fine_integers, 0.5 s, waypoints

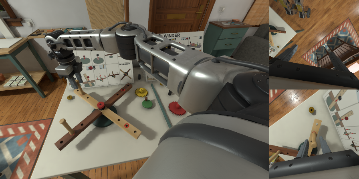R 597 -159 140, 0 0 -100, 61 -79 0, 36. L 340 405 546, 0 0 -100, 0 100 0, 110. Base. Head -45 44. Camera 98 -58 504, 51 -51 -69, -71 -71 0
59680,-15875,14007,29732,10112,-31,3633,34005,40549,54635,-29,31407,0,11000,0,0,0,-7842,7622

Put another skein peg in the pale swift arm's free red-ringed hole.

59684,-15848,18827,29772,10121,44,3633,33989,40555,54638,-29,31405,0,11000,-1,-3,-4,-7813,7616
